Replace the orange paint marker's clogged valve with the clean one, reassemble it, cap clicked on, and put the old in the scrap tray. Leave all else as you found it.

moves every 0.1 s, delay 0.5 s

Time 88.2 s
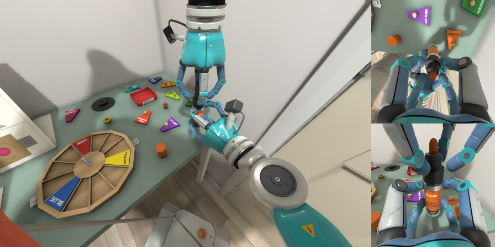C549 R515560313452511587566570527036t500475622i525500622m500525622r474500622e557548196 L513546313502600498475502597034t500524623i524500623m500476623r476500624e440495324 E523549

Ri468506481m503468481r530506482
Ri468506481m503467481r530506482 Lt500498500i499500500m500502500r503500500
Ri468506481m503467480r531506482 Lt500490500i490500500m500511500r511500500
Ri469506482m503467481r530506482 Lt500495498i493500498m500508497r508500497
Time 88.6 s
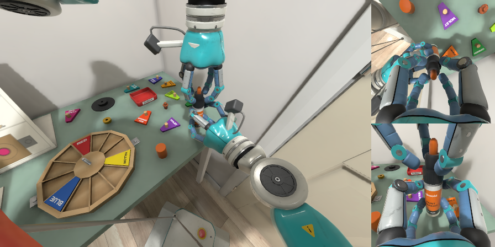C549 R516560313452511587566570527036t500475622i525500622m500525622r474500622e557548196 L512546313502600499420502559034t500524623i524500623m500476623r476500624e440499323 E523549

Ri469506482m503468481r530506482 Lt500499500i499500500m500502500r502500500
Ri469506481m503468481r530506482 Lt500496500i495500500m500504500r504500500
Ri468506481m503468481r530506482 Lt500497501i497500501r498500501
Ri468506481m503467480r531506482 Lt500496500r499500500
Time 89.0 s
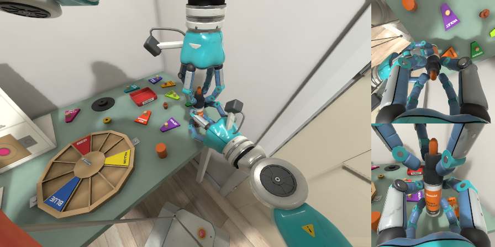C549 R516560313452511587566570527036t500475622i525500622m500525622r474500622e557548196 L513546313502600498419503559032t500523623i523500623m500477623r477500624e440499323 E523549

Ri468506481m503467480r531506482 Lt500495497i493500496m500508496r509500496
Ri469506482m503467480r531506482 Lt500485491i479500487m500522486r523500487
Ri469506482m503468481r530506482 L500499499501517500500t500485491i479500487m500522486r523500487
Ri469506482m503468482r530506482 L500499499501540499500t500486492i481500488m500520487r520500488
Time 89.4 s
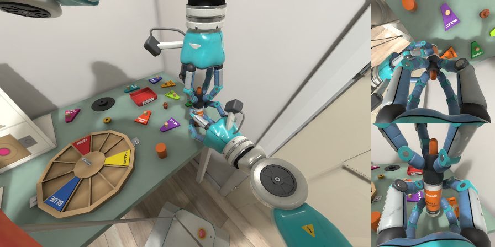C549 R516560313452511587566570527036t500475622i525500622m500525622r474500622e557548196 L513546313502600498419503559020t500517623i517500623m500484623r483500623e440499323 E523549

Ri468506481m503468481r530506482 L500498499501554499500i481500489
Ri468506482m503467481r530506482 L499498500501558499500t500486492i480500488m500521487r520500488
Ri469506482m503467480r530506482 L499498500502558500500t500485492r521500488
Ri468506481m503467480r530506482 L500498500502558500500
